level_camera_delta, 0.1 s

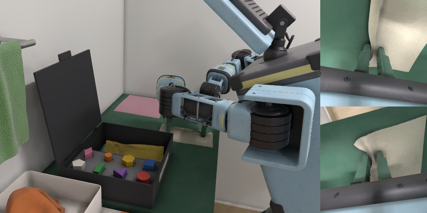R 236 616 1132, -1 100 0, -22 0 -98, 14. L 78 616 1168, 0 100 0, -22 0 -98, 14. Base. Camera 629, 2 40 92, 100 -6 0

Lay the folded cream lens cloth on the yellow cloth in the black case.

R500502497500500500496 L499503497500500500495 B500500500
